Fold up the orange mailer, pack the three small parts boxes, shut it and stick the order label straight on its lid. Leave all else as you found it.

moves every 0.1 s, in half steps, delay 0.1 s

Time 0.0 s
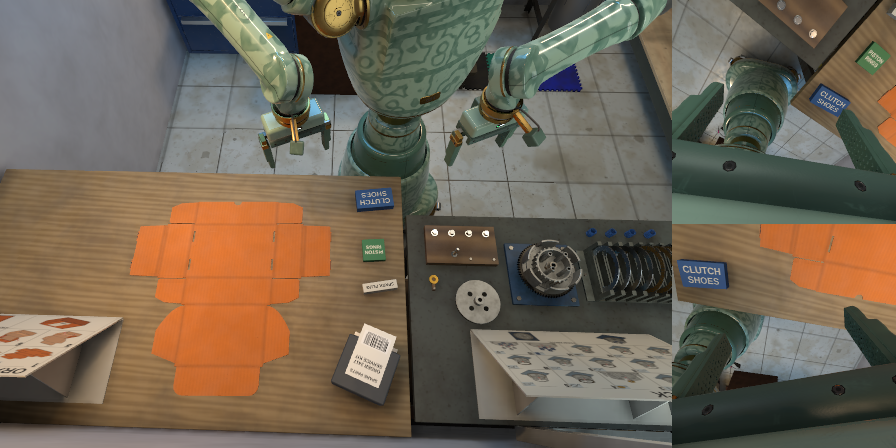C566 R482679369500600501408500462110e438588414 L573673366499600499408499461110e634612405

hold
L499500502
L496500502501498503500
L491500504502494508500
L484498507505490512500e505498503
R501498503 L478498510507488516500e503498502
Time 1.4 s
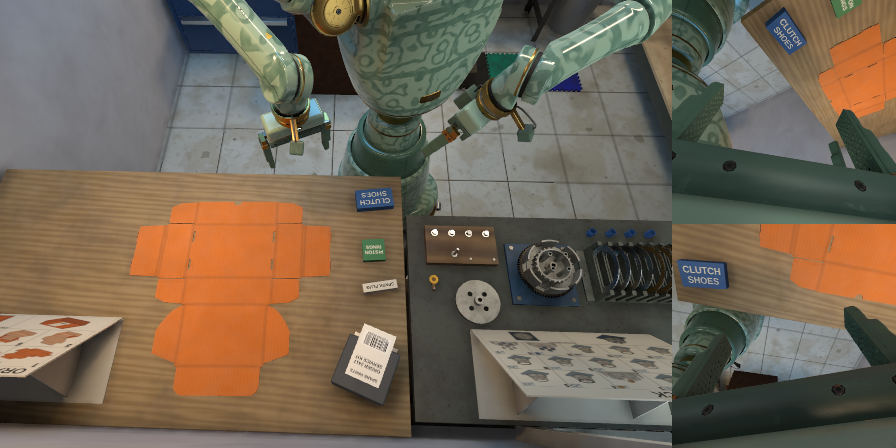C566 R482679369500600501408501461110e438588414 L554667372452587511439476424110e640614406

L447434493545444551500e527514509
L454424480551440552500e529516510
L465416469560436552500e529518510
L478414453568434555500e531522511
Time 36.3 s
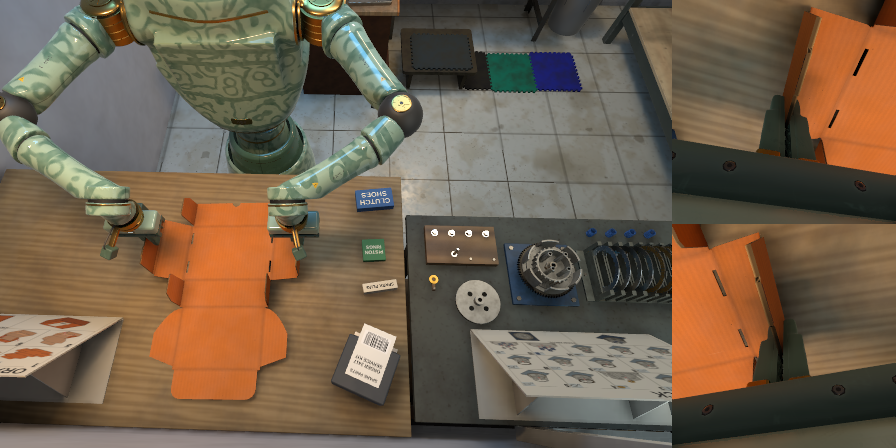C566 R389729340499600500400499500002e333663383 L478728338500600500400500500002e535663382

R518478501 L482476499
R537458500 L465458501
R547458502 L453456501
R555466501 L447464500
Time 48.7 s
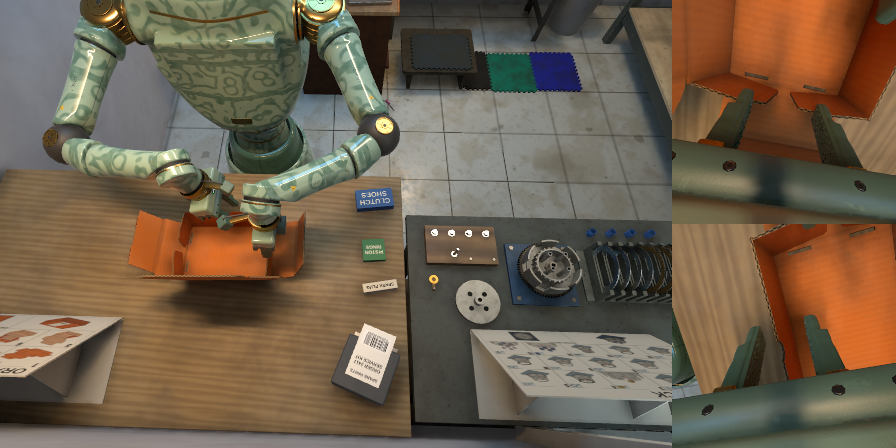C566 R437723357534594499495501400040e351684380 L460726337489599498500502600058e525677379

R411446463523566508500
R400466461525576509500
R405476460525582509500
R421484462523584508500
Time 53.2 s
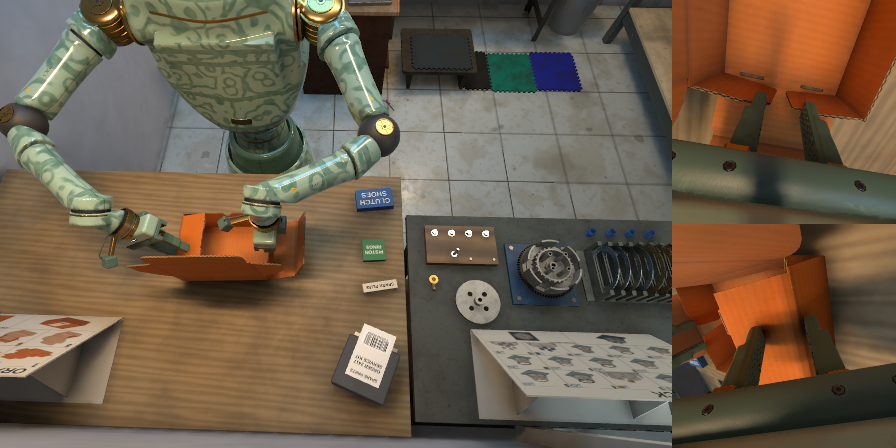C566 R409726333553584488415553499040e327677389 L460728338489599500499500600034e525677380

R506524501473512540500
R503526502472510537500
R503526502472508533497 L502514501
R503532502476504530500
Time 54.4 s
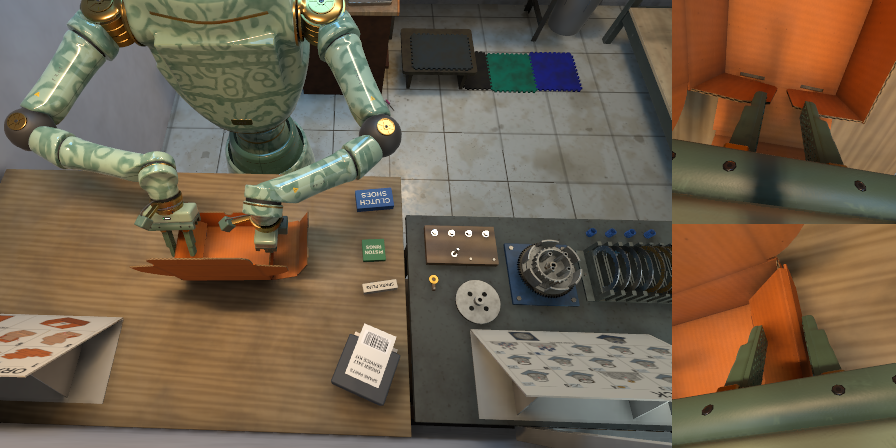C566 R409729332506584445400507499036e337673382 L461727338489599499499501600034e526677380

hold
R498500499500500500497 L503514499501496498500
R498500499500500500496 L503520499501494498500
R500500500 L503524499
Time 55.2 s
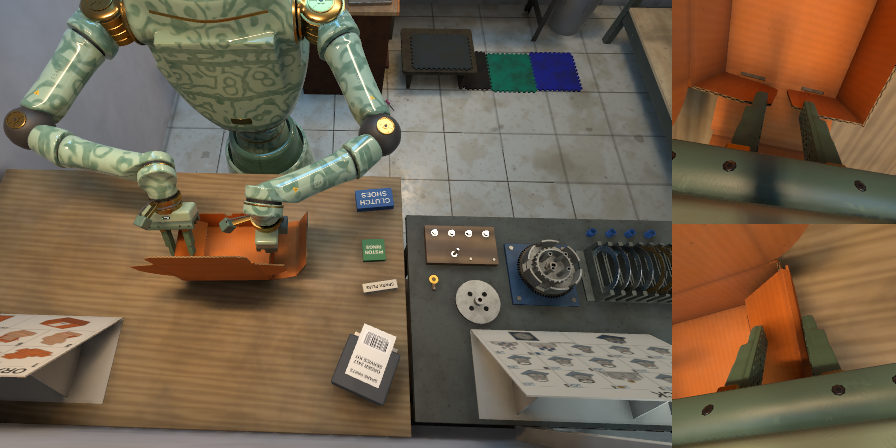C566 R409729332506584446400507499035e337673383 L461728337489599499495501600033e526678380

L503528499501500498491
L503526499501500498500
hold
hold
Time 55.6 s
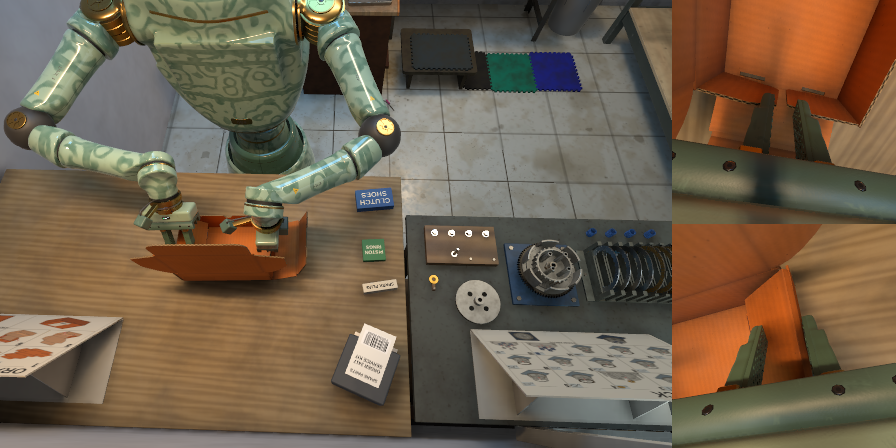C566 R409729332506584446400507499035e337673383 L461729337489599499495501600020e525678380

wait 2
R502504497
R503508495499498502500
R506510494500496504500
R506510494501496503500 L503522499
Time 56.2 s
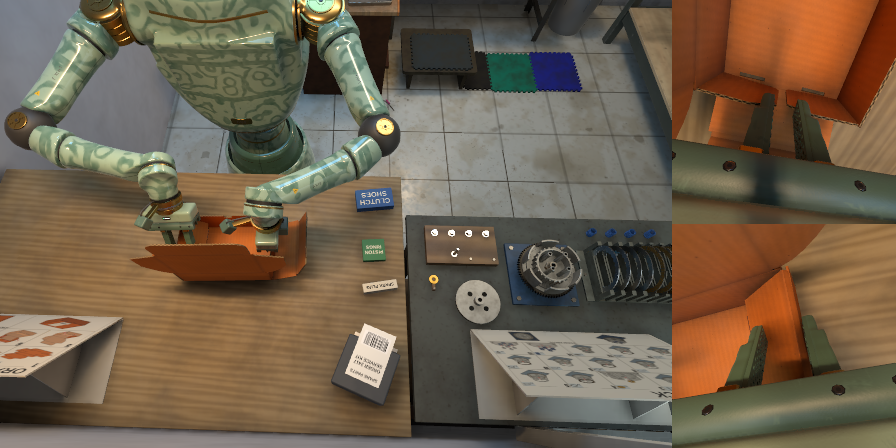C566 R409730332506584446400506499035e337674382 L461729337489599499495501600020e525678380

R505510496499498502500
R504514498499498502500
R504516498
R504516498502500501497
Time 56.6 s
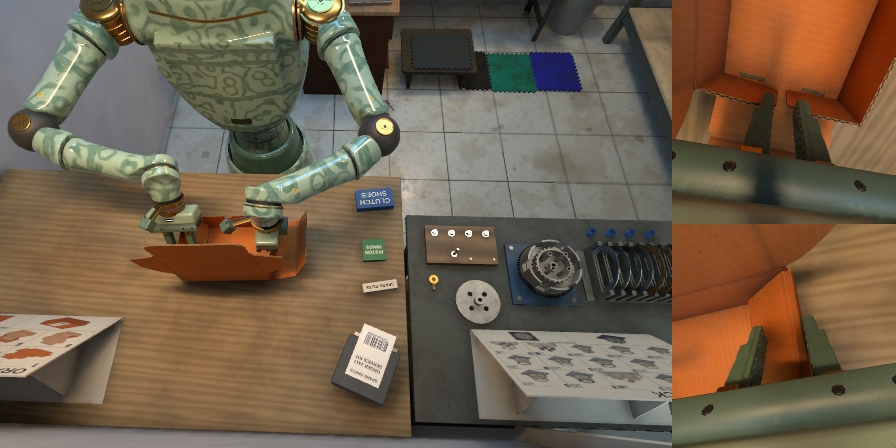C566 R409732331505584445400504497036e338675382 L461729337489599499495501600020e525678380

R504516498501500503500
R505516499501500503500
R503518499501500503500
R503518499501498503490
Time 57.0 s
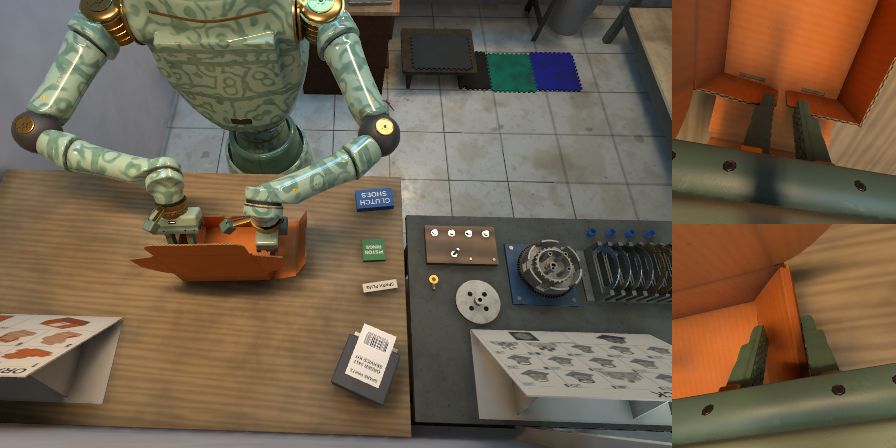C566 R409734331502584445400501497033e340676382 L461729337489599499495501600020e525678380

R501516498502498501493
R502516501
R502516501503500499490
R497514498500500500489
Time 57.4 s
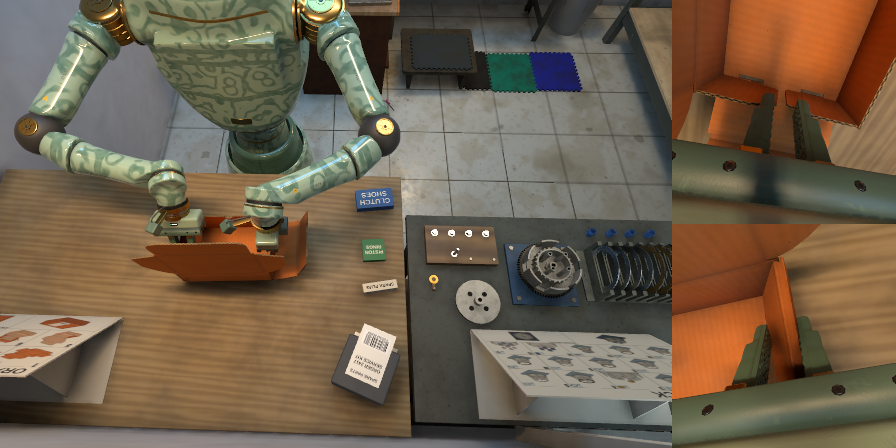C566 R409737331501584445400499497027e340677382 L461729338489599499495501600020e525678380

R496510495
R492508493
R490508494
R490508494
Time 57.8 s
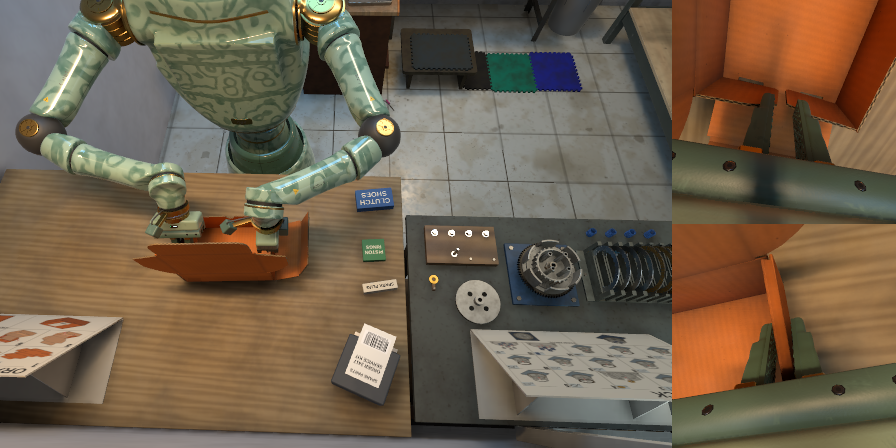C566 R408739331501584445400499496016e339678382 L461729337489599499495501600020e525678380

hold
R496502495
hold
hold
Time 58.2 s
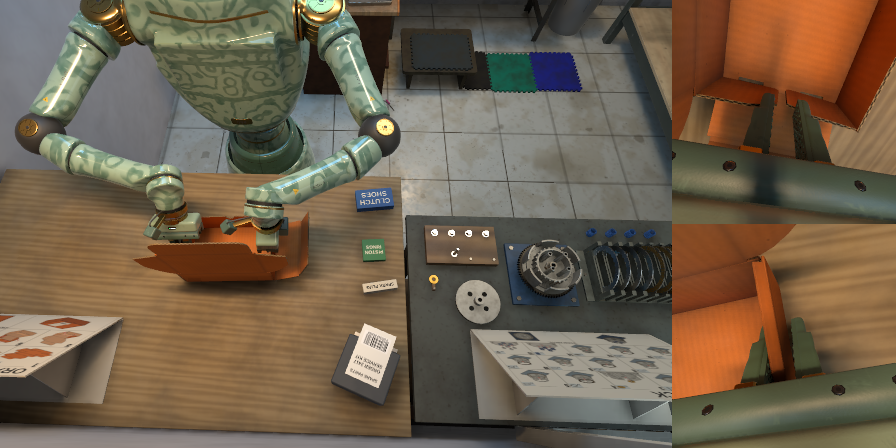C566 R407740330502584445400500496016e339678383 L461729337489599499495501600020e525678380

R498506496500500500493
R499512497 L502518501
R499516497
R498520499
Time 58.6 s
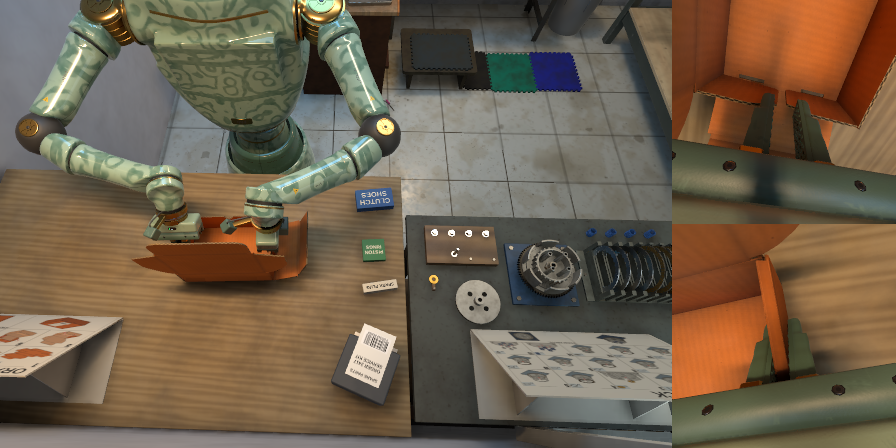C566 R407740330502584445400500496010e339679383 L461729337489599499495501600020e525678380

R498522499502500501500
R498526499 L500518500
R498530499e504506500
R498532499
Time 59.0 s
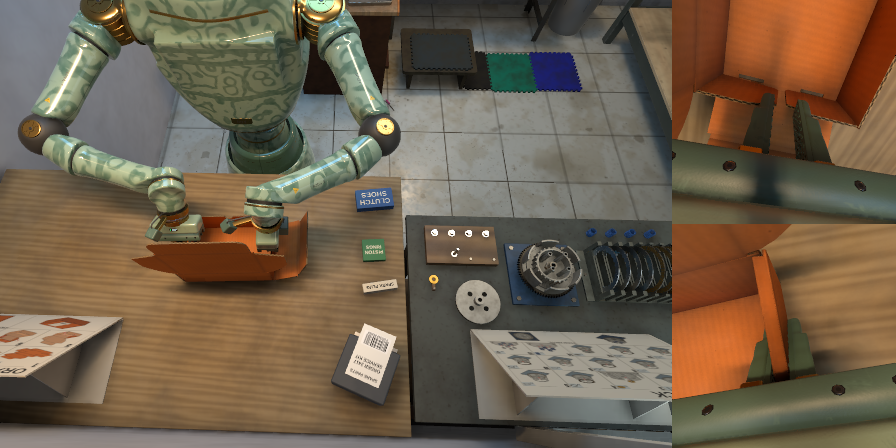C566 R407742330501584446400500497010e339680383 L461729338489599499495501600020e525678380

R497530498499500502500
R495532497498500503500
hold
R495532497495500504507
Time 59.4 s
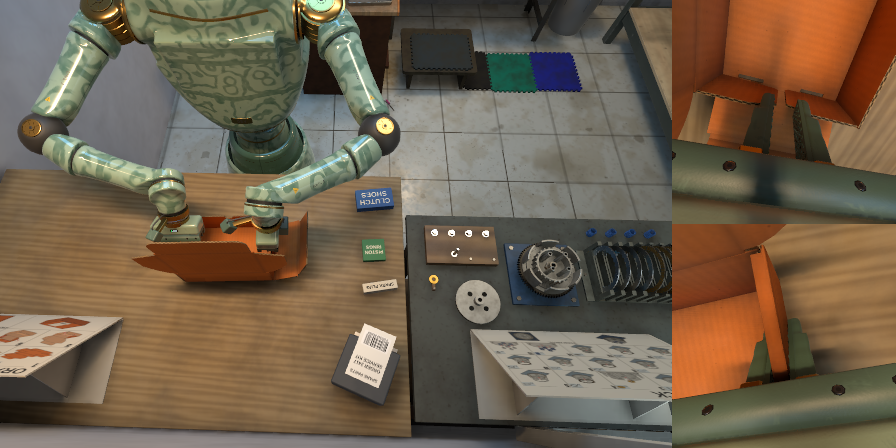C566 R407743330501585448400499497010e340679382 L461729338489599499495501600020e525678380

R495532497494500506500
R493532496492500509500
R493530496492500509500
R493530496493500508500
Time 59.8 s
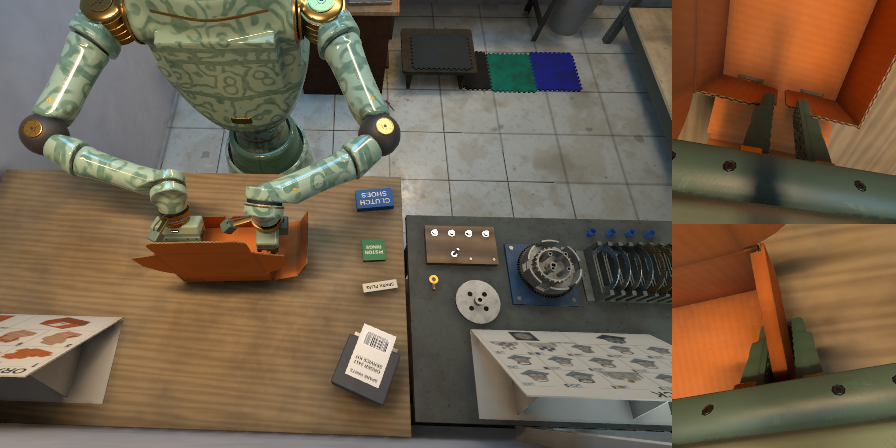C566 R406743330498586448400496497017e341678382 L461729338489599499495501600020e525678380

hold
hold
R501522498491500495493
R503514499492502491491
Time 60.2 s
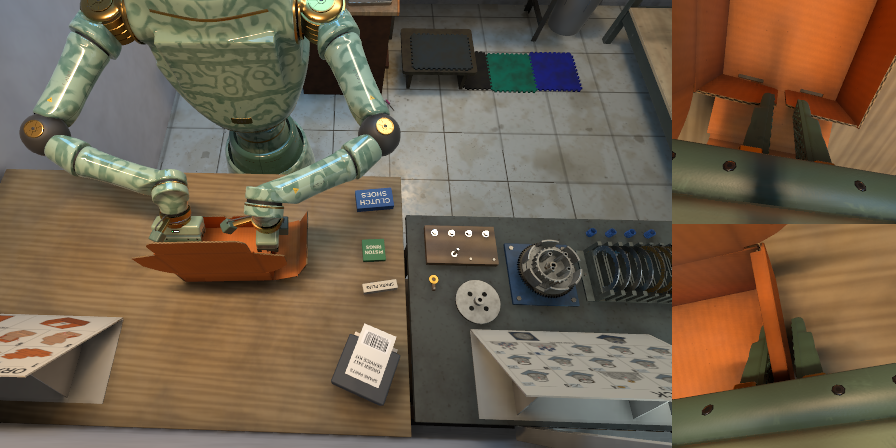C566 R406743331496586449400493497017e342678381 L461729338489599499495501600020e525678380

R503510502492502493500
R502508501492500498500 L501510498501500498509
R502508501492500498500 L501462498501498498500
R500508500491500500497 L504418498503490499505
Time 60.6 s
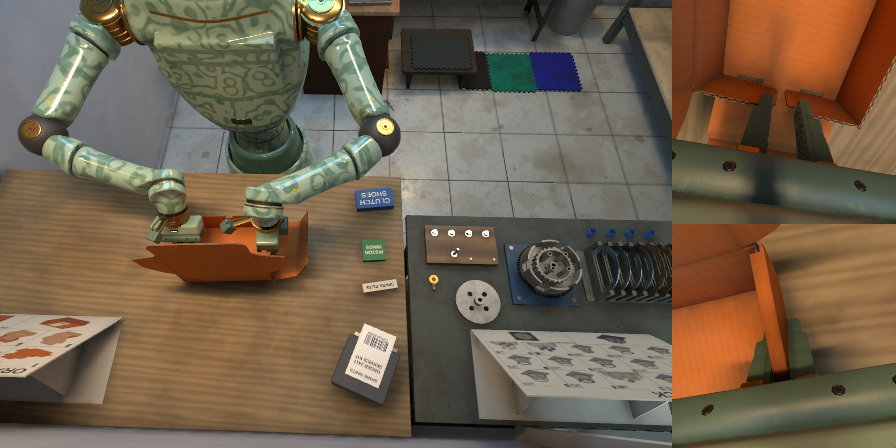C566 R407743331500586449400499498009e340679382 L461729338490599499495500600027e525678380

R499508502 L508414498505460503500
R499508502493500501500 L516444500510428503503
L520472497514412503500
L520484497514408503500
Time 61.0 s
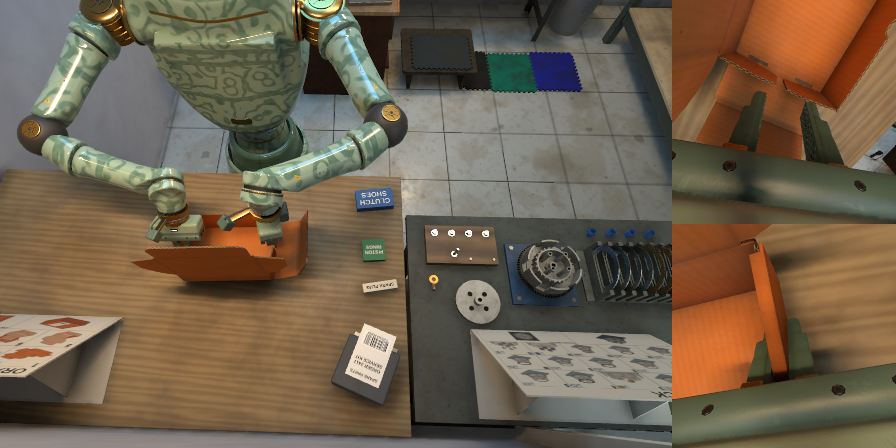C566 R407742331501585448400500498009e340679383 L463714338489599500466496594035e528666379

L519488499512408502500
L521488500512408502504
L522488498513408505500
L526490499513412505500
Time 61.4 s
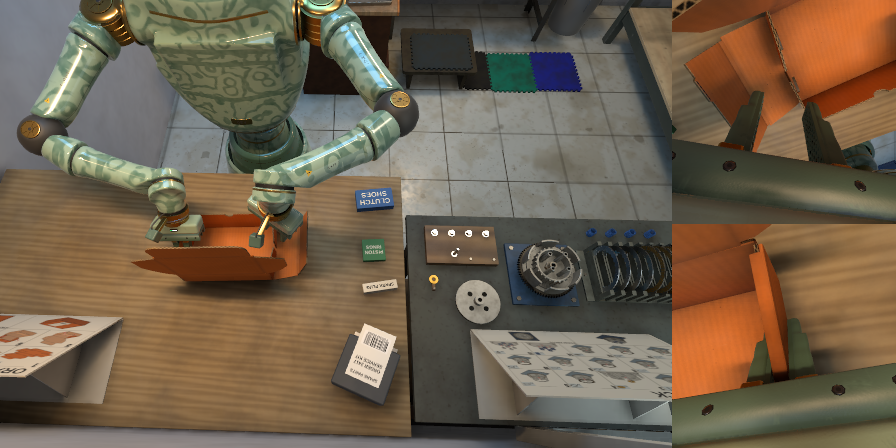C566 R407742331501585448400500498009e339679383 L467710337485599501414487549039e533660381

L560492500510434510500
L596496502506460517500
L617500504504482521500
L615512504502496524500
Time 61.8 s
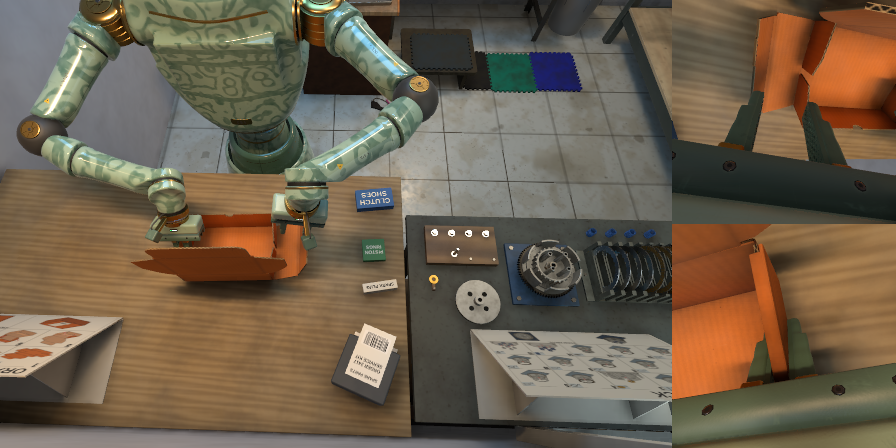C566 R407742331501585448400500498009e340679383 L481709337477597499403477499039e545658389

L577554502500500525500
L534596501499500527500
L488614500500500525500
L461608501500500521500
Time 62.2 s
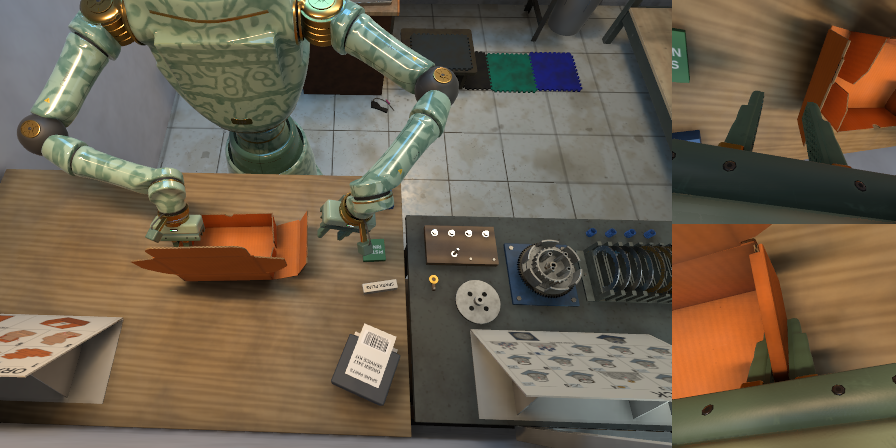C566 R407742331501585448400500498009e339679383 L498720338458591499409458497039e556667402

L465570501
L486524501498500503500
hold
hold
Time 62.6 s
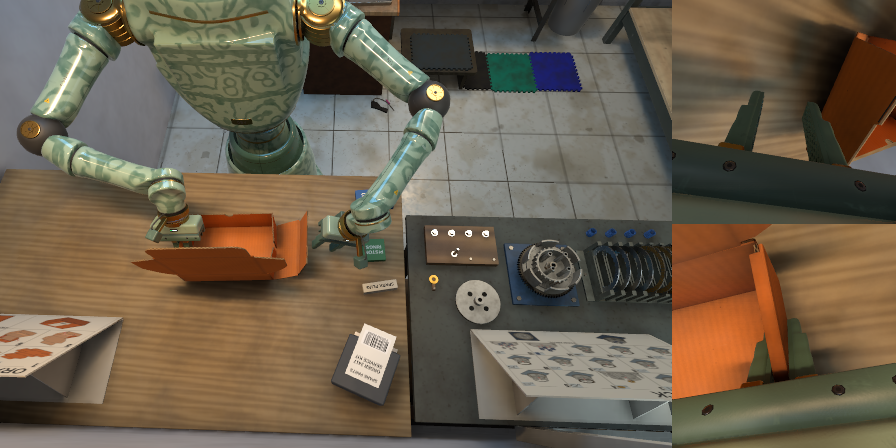C566 R407742331501585448400500498009e339679383 L493735338449586499414449497039e554676402

R500510500
hold
L498500499
L497500498
hold
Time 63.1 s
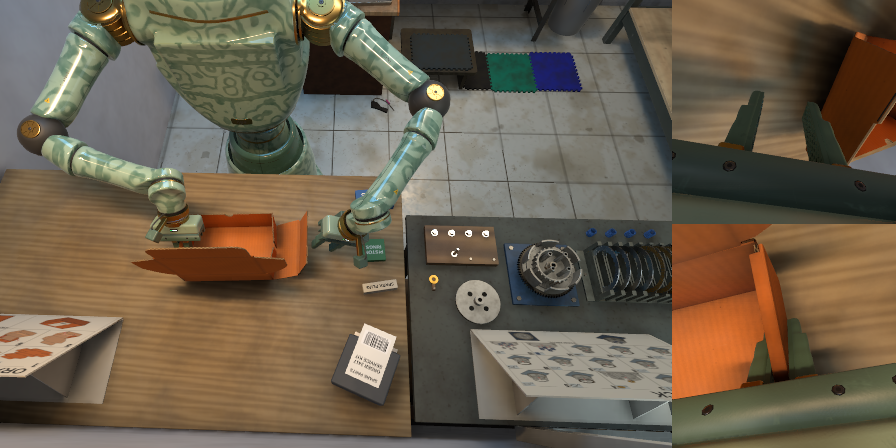C566 R407742331501585448400500498009e340679383 L492735338449586498414449497039e554676402

hold
hold
L483484502
L462466502501500503500
L446456494500500512500
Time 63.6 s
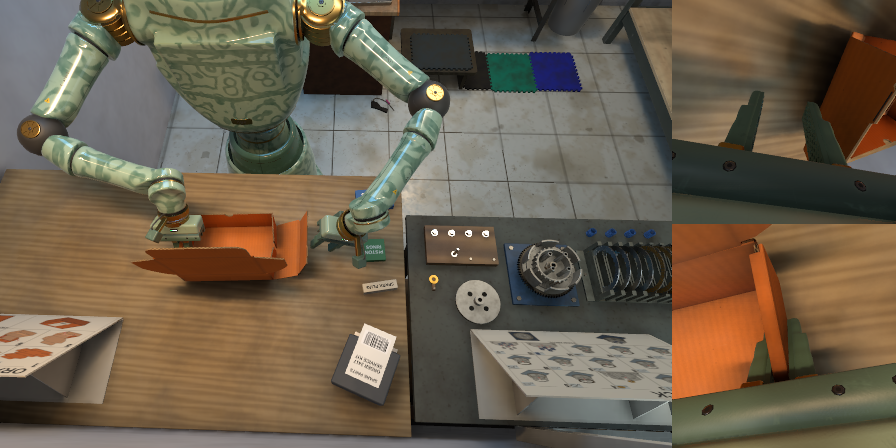C566 R407743331501585448400500498009e340679383 L491734338449586498414449497039e553675401

L434456490500500521500
L432466486499500522500
L436478487499500518500
L435488484
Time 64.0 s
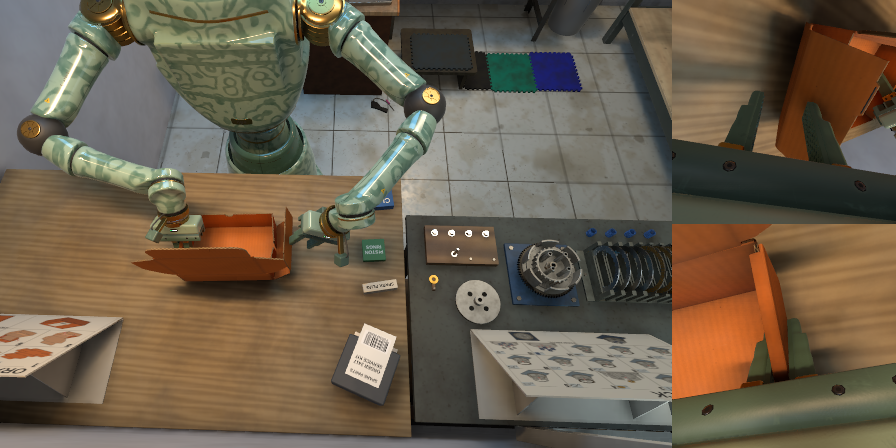C566 R407743331501586448400500498009e340679383 L478725336439579498421439498039e550675397

L435494484
L438500483
L446508485498500499500
R500508500493498501500 L463512488493494489500
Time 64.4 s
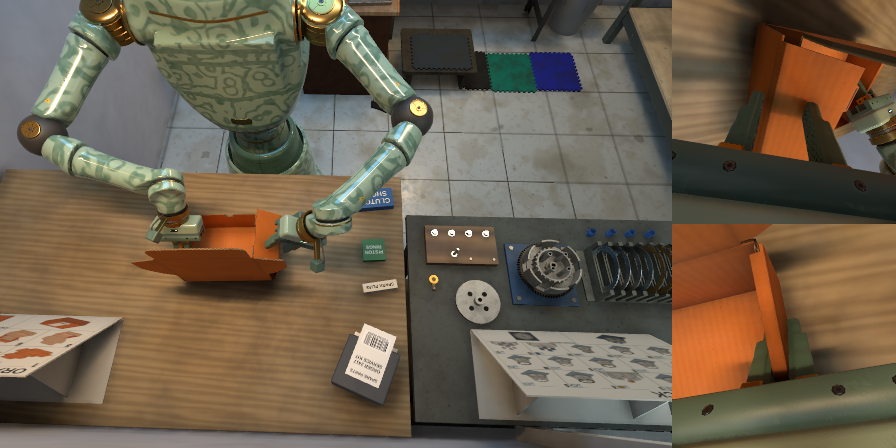C566 R407743331501586448400500498009e340679383 L464723332436577499423436498039e543677391

L481512494485488478500
L492512498479486472500
L496514500478486467500e494470487
L495518501475488463500
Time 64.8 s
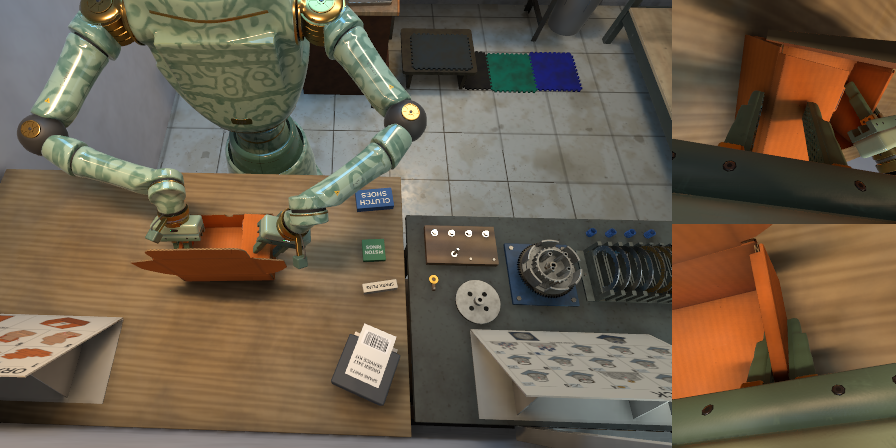C566 R407743331501586448400500498009e340679383 L458725331448584486415448498039e539675387

L495520501473490462500
L496524500472490464500
L497524501473492466500
L497524501476494470497
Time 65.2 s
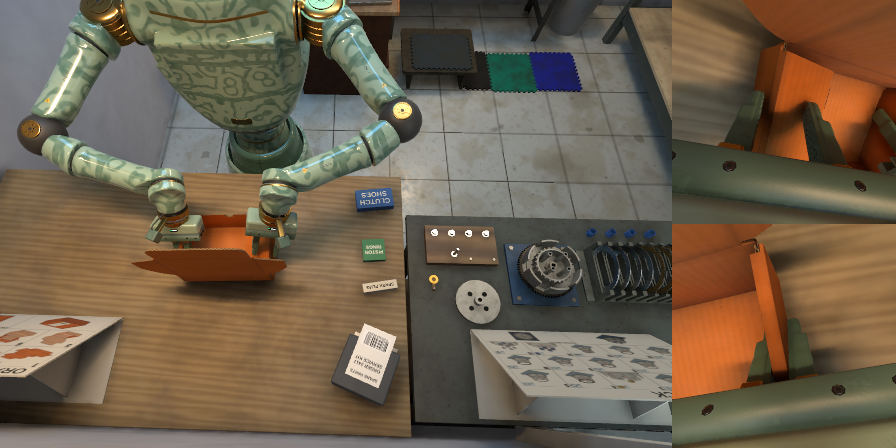C566 R407743331501586448400500498009e340679383 L458729331476590465404473497040e535670383

L500526500480498475500
L500526500483500477496
L502526501486498476490
L503526502492498486500
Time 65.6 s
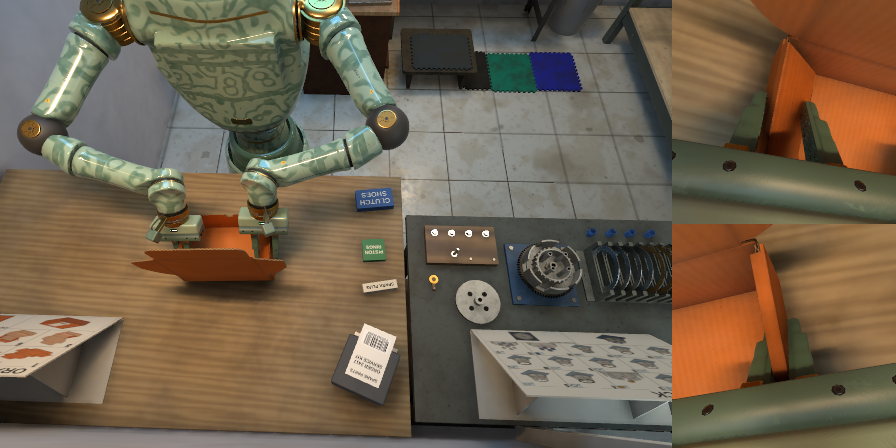C566 R407743331501586448400499498009e340679383 L458733330496586449400494498034e528671379

R503508499493498501515 L503526502498500496488
R503504499 L513522498
R504504500 L515526495503500499490
R502506501496500500500 L513528494
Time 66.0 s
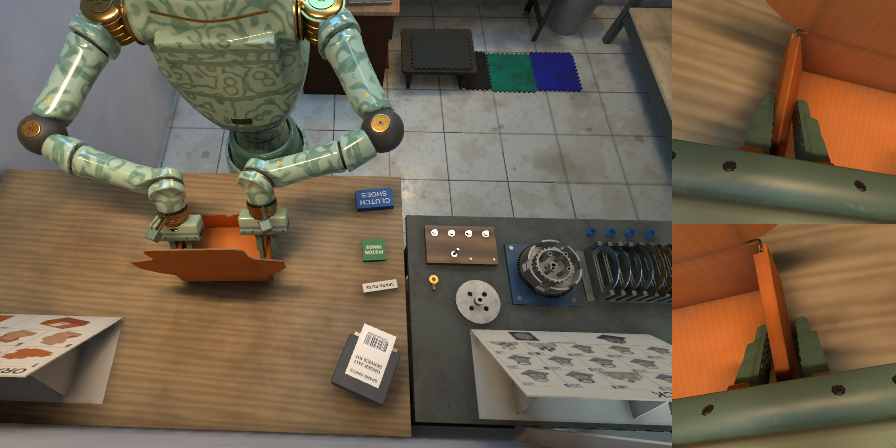C566 R407742331501585447400499497024e339679383 L460736330501583445400500497018e526672379

L509524496
L505522499
L505526499503500499497
L505524499
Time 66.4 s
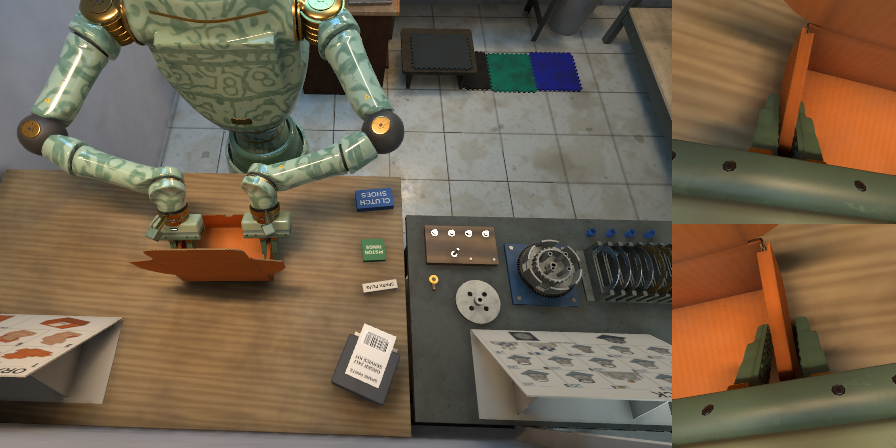C566 R407742331501585447400499498024e339679383 L461739330501583445400500498011e527674380

L507530499
L506534501
L506536501
L507538499502498497500
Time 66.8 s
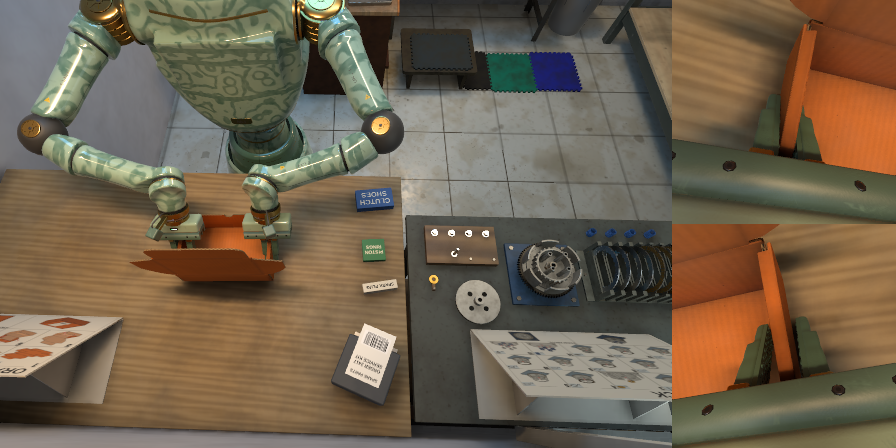C566 R407742331501585447400499498024e340679383 L461740329501583445400500498009e527675380

L507538499503498495500
L509536500
R501506498 L509534500499496497507
L511534501499496493500e489510499
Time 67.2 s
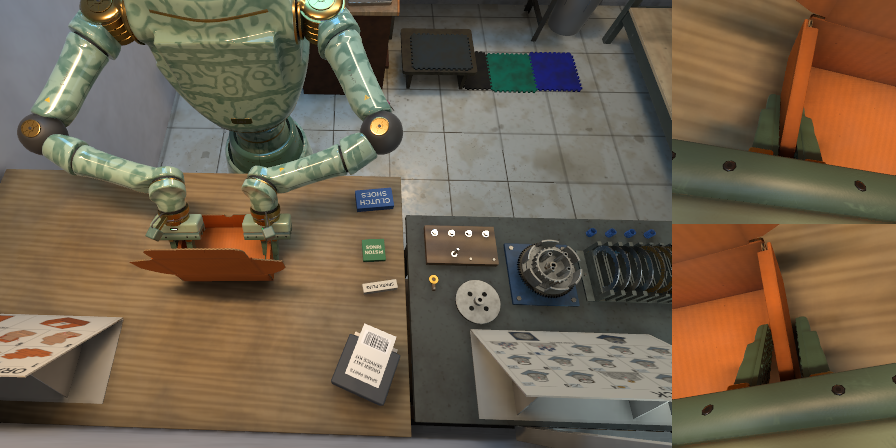C566 R407742331501585447400500498024e340679383 L461741330501584446400501499010e526675380

L512534500499498490500
L510530499494498490500
L511530497493498492500
L508530498
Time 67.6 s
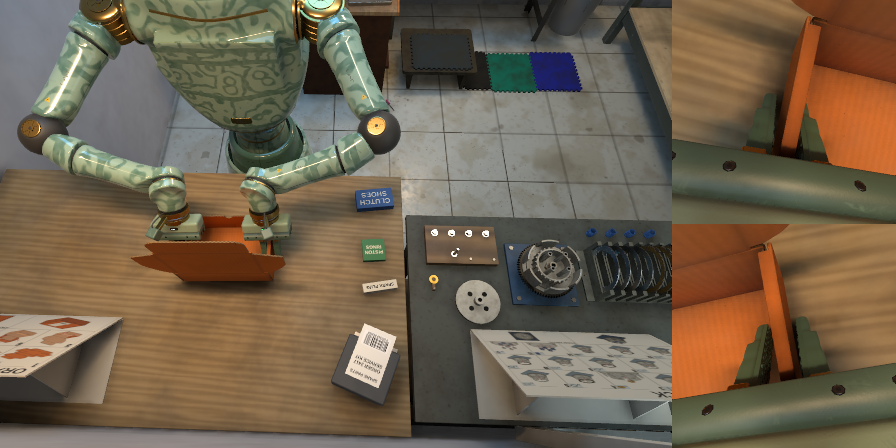C566 R407742331501585447400499498024e340679383 L461742330505585448400505498017e525674379

hold
hold
R493464517503502499505 L501482510498500503512
R487422534509504500509 L498436524501502510516
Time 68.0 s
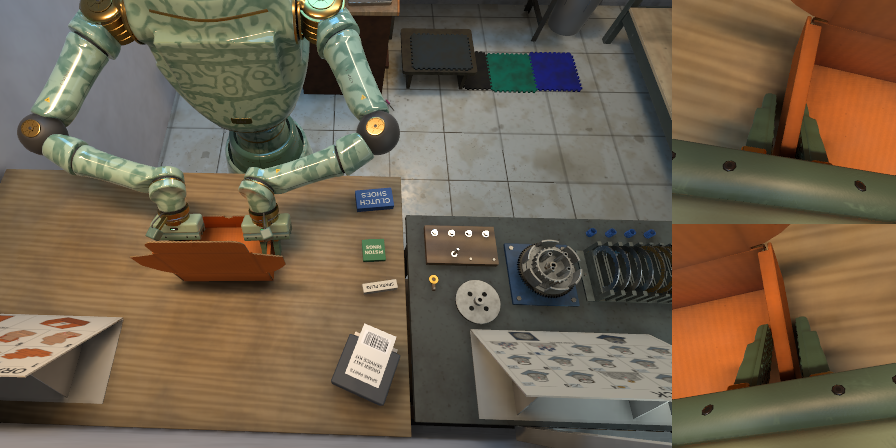C566 R407742332501585447400499498026e340679383 L462742331506586449400505498017e524674379

R489400544512502500500 L499398534504502509500e531438506
R486402549514500499504 L511394545511500504504
R461418544516500500500 L538410547516500500500
R434440539518500501500 L566430547519500499504
